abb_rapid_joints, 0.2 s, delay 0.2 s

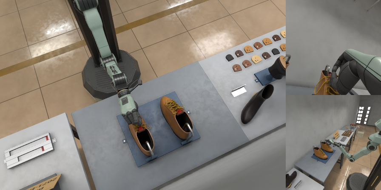R joints -10 25 109 -6 -45 24, 805 137 202, 77 27 -57, 63 -21 75, 0, tips 22 47 129, 25 65 131, 8 54 76, -14 52 67. Torso joints 460. Camera 1082 100 1236, -38 8 -92, 23 97 -2
MoveAbsJ [-9.8,25.2,109.1,-6.4,-44.8,23.9], vmax, fine, tool0;
g_MoveTo 0.0;
Set_thumb [22.1,47.2,128.6];
Set_index [24.9,64.7,130.6];
Set_middle [8.0,54.3,75.8];
Set_ring [-13.5,51.6,66.9];
Set_torso [460.0];

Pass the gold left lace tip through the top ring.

MoveAbsJ [-7.3,26.4,108.9,2.9,-51.4,20.1], vmax, fine, tool0;
Set_thumb [23.1,53.4,124.9];
Set_index [25.9,59.0,127.1];
Set_middle [8.0,54.4,75.9];
Set_ring [-13.5,51.6,66.8];
